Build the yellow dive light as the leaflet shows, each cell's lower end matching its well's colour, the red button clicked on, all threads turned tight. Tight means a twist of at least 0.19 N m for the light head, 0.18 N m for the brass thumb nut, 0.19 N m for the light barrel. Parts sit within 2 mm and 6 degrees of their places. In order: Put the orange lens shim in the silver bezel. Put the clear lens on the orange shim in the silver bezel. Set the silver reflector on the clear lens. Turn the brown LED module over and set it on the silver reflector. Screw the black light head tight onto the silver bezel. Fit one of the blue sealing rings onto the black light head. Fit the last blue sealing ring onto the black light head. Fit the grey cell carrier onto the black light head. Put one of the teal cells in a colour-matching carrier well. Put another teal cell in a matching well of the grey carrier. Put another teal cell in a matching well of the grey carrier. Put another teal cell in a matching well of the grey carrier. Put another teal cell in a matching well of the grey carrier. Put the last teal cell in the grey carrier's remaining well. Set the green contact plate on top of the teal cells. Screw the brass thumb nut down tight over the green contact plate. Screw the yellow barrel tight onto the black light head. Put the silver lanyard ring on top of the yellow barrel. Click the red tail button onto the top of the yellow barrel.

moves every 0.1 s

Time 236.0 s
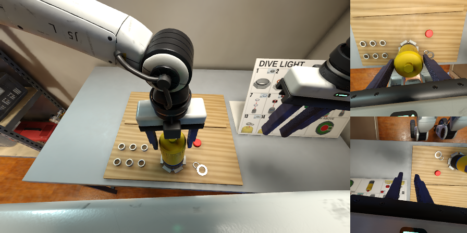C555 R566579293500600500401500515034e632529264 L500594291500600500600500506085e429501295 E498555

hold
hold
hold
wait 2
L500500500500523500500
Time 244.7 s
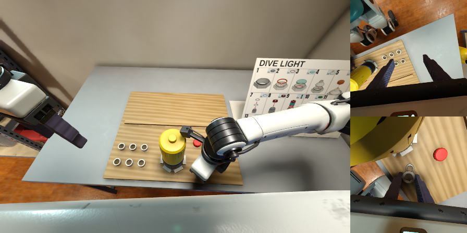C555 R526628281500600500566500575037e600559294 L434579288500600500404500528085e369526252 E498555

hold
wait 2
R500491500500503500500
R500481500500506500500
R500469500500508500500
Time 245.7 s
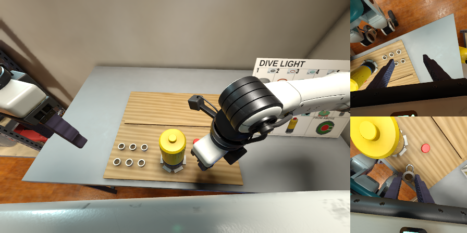C555 R527602282499600500584500555037e599548298 L434579288500600500404500528085e369525252 E498555

R499449500500514500500e496454507
R498450500500514500500e495456505 Le500499500
R495454501499515500500e493465503
R487464504499515500500e485470505
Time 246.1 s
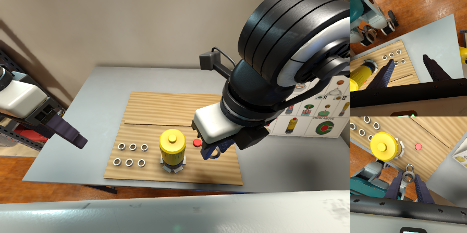C555 R525581282499600501594500535037e597530300 L434579288500600500404500528085e369526252 E498555

R477474508499514500500e478468506
R466486512499514500500e469474508
R459496515500514500500e463487511
R461503515501514500500e464495510
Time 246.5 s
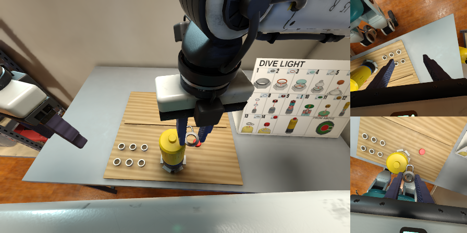C555 R510576287501600500599499514037e584519304 L434579288500600500404500528085e369526252 E498555

R466507513501512501500e470498507
R476509509501509501500
R486509505500510501500
R493506503500526501500
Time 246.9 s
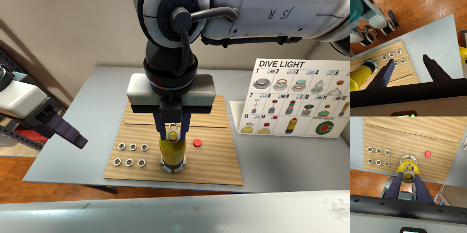C555 R501579291500600500600500499037e574520306 L434579288500600500404500528085e369526252 E498555

R498502501500544501500
R500500500500551501500
R501500500500553500500
R500500500500553500500e501486496
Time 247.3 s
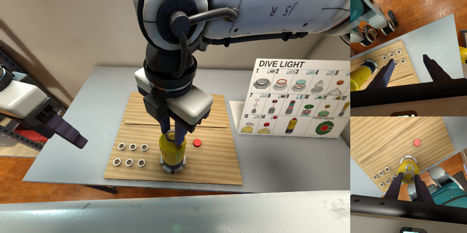C555 R500580291500600500566500425037e574516305 L434579288500600500404500528085e369526252 E498555

R500500500500553500500
R500500500500553500500
R500500500500549500500
R500499500500530501500
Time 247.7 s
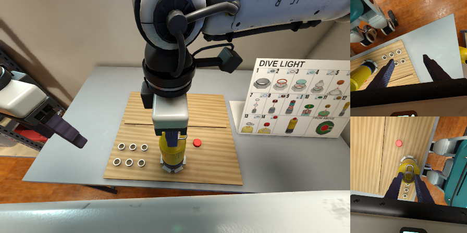C555 R500580291500600500503500400037e574511304 L434579288500600500404500528085e369526252 E498555

R500500500500510500500
R500500500
R500500500500500500500
hold
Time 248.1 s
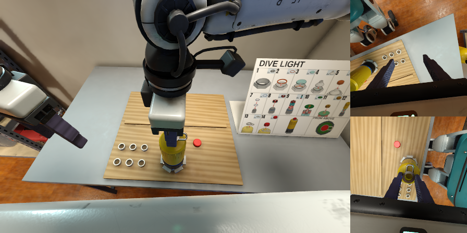C555 R500580291500600500494500400037e574510303 L434579288500600500404500528085e369526252 E498555

R500501500
R500502500
R500505500
R500507500
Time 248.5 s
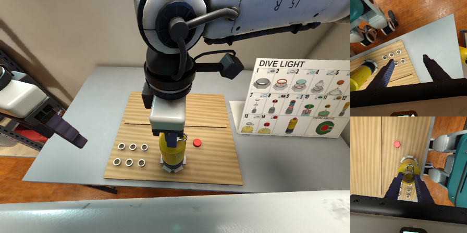C555 R500581291500600500494500400037e574511304 L434579288500600500404500528085e369526252 E498555

R500508499
R500508500
R500506500
R500504500
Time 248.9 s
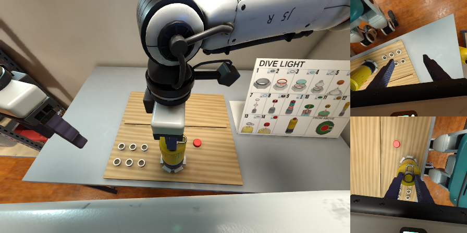C555 R500584291500600500494500400037e574512304 L434579288500600500404500528085e369526252 E498555

R500503500
R500501500
hold
hold
R500500500500500500510
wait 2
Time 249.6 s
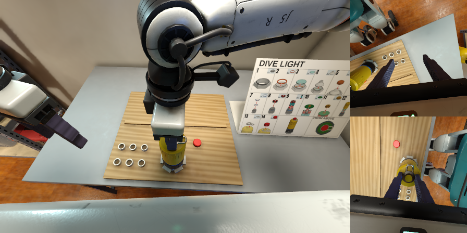C555 R500585291500600500494500400045e574513304 L434579288500600500404500528085e369526252 E498555

hold
hold
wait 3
R500491500500501500500
R501482500
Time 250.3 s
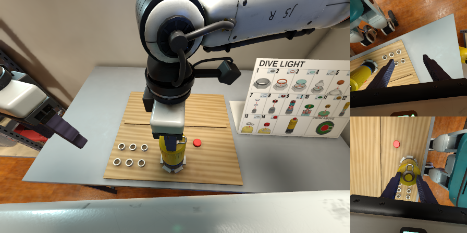C555 R500582291500600500493500400047e574512304 L434579288500600500404500528085e369526252 E498555

R504477502500502500500
R508477506500504500500
R516485512500505500500
R524496516500504500500
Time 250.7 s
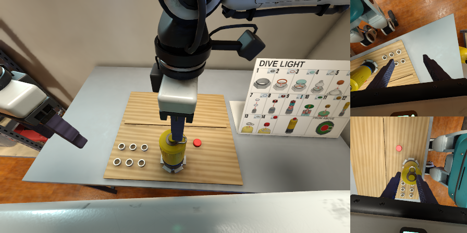C555 R506574295500600500487500401047e579508302 L434579288500600500404500528085e369526252 E498555

R532508521500504500500e532507493
R535517524500505500500e535512492
R533524522500505500500e531516492
R528529519500504499500
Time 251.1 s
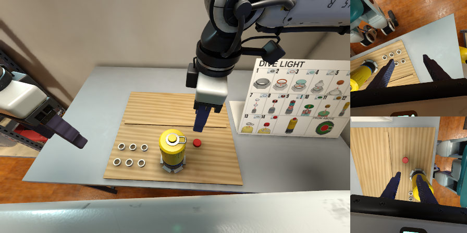C555 R520583304499600500480500402047e594514299 L434579288500600500404500528085e369526252 E498555

R519535514500504499500
R511541508500505500500
R505547503500505500500
R502549501501504500500
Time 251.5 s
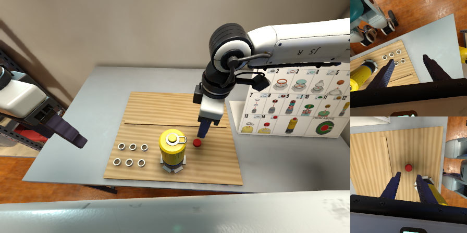C555 R525602307500600499473499404047e599524299 L434579288500600501404500528085e369526252 E498555

R500546500501504500500
R499541500500504500500
R500532500500503500500e495512503
R500522500501502500500e496507502
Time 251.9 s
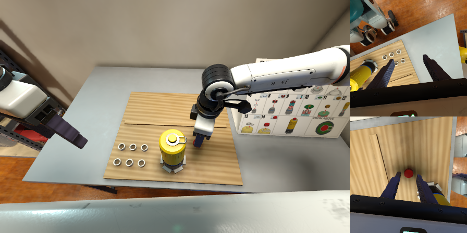C555 R525619307500600500468500405047e597533300 L434579288500600500404500528085e369526252 E498555

R500511500e499507501
Re502503499
hold
hold
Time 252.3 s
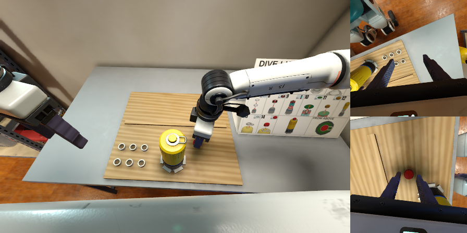C555 R525620307500600500468500405047e597534300 L434579288500600500404500528085e369526252 E498555

R499505500
R499511500
R499515500
R500516500
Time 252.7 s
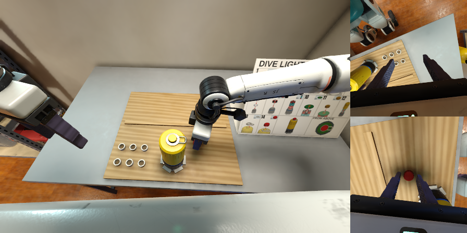C555 R524626307500600500468500405047e596537301 L434579288500600500404500528085e369526252 E498555

R500512501
R500507501
R500504500
hold
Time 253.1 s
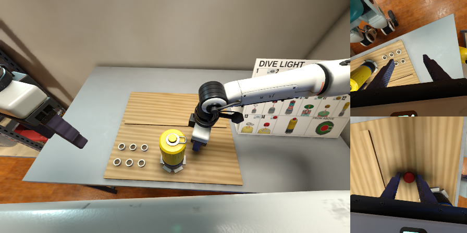C555 R524629308500600500468500405047e596539301 L434579288500600500404500528085e369526252 E498555

hold
R500499500500500500472
hold
hold
hold
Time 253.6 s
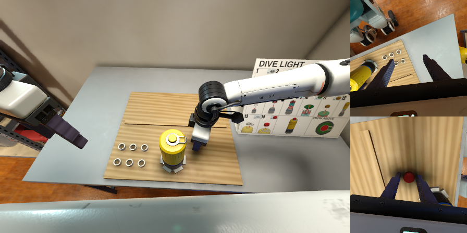C555 R524628308500600500468500405043e596539301 L434579288500600500404500528085e369526252 E498555

hold
hold
hold
hold
R500492500500498500500
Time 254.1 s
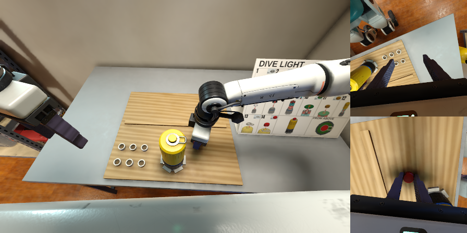C555 R524628307500600500468500405031e596539301 L434579288500600500404500528085e369526252 E498555

R500482500500497500500
R500470500500495500500
R500461500499493500500
R500455499499492500500
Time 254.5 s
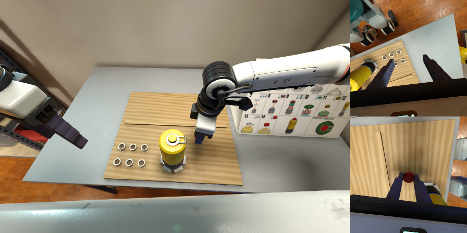C555 R524613308500600500477500403031e597532300 L434579288500600500404500528085e369526252 E498555

R500452499500491500500e502472496
R500451499500491499500
R498451499499491499500
R493455496499491500500
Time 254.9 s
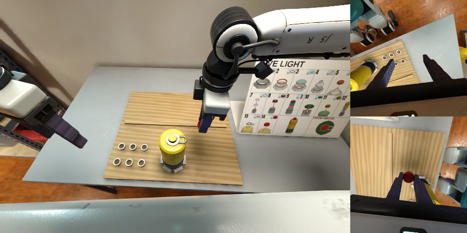C555 R523591307500600500491500400031e598520298 L434579288500600500404500528085e369526252 E498555

R487461491500491500500
R478468485500491499500
R470475480500491499500
R466481477500491500500
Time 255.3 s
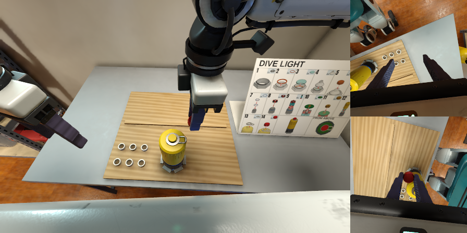C555 R513578300501600501505501400031e589512300 L434579288500600500404500528085e369526252 E498555

R466486476499491501500
R471494480499492501500
R477502485500493501500e477496504
R486509491500494501500e486498502
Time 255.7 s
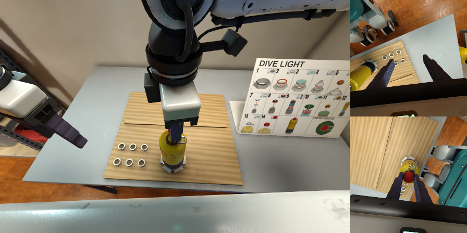C555 R501576291500600500517500401031e576509303 L434579288500600500404500528085e369526252 E498555

R494512495500496500500e493504503
R498508498e498505502
hold
hold
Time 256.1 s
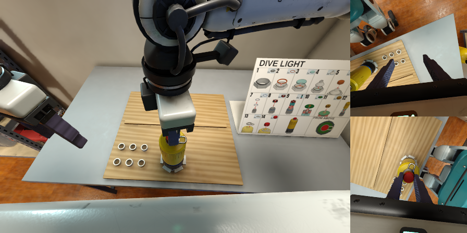C555 R500579291500600500519500402031e574510303 L434579288500600500404500528085e369526252 E498555

hold
R500501501
R500503501
R501506500
R501508500
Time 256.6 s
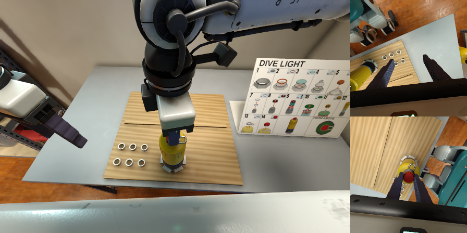C555 R500580291500600500519500402031e574511304 L434579288500600500404500528085e369526252 E498555

R500507500
R499506500
R500504500
hold
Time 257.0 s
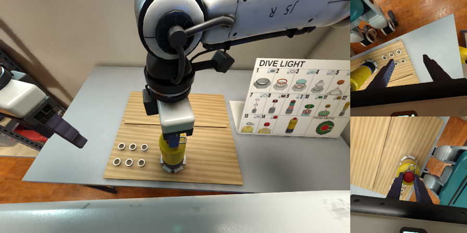C555 R500582291500600500519500402031e574512304 L434579288500600500404500528085e369526252 E498555

R500501500
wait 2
R500502500
R500503500
R500504500
R500506500
R500507500
R500507500
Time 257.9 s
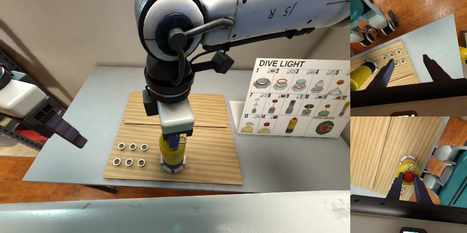C555 R500583291500600500519500402031e574512304 L434579288500600501404500528085e369526253 E498555

hold
hold
R500506500
R500504500
R500502500
R500500500
R500499500
R500497500
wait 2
R500497500500500500510
hold
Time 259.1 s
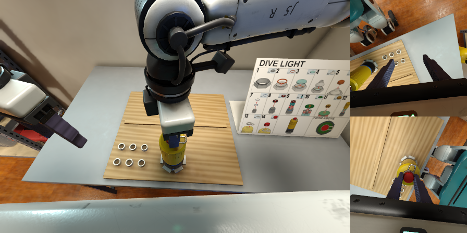C555 R500583291500600500519500402031e574512304 L434579288500600500404500528085e369526252 E498555

hold
hold
hold
hold
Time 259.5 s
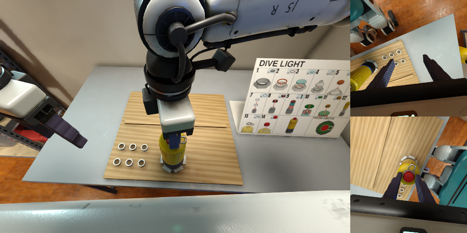C555 R500582291500600500519500402041e574511304 L434579288500600500404500528085e369526252 E498555

R500493500
R502486500500499500540
R507482500500500500540
R515482500500500500540
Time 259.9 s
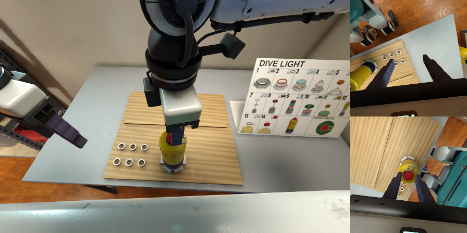C555 R502575291500600500520500402047e576509303 L434579288500600500404500528085e369526252 E498555

R524486501500500500540
R533492502500500500540
R541498501499500500521
R546504501e546507483
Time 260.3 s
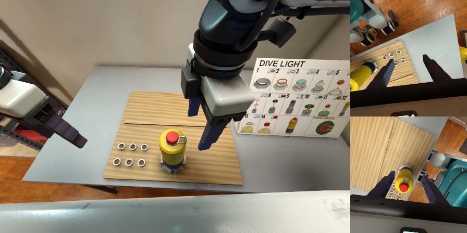C555 R518573291499600500520500402087e591510299 L434579288500600500404500528085e369526252 E498555

R547506502500500499500
R546506502
R546506502
R547505502
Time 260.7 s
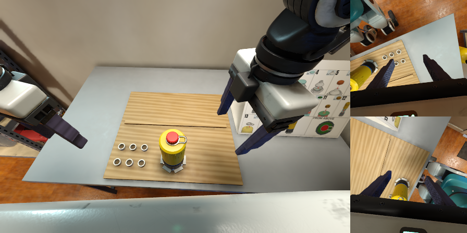C555 R539576292499600500520500402101e611516288 L434579288500600500404500528085e369526252 E498555

R547505502
R547506502
R543505501
R537504501
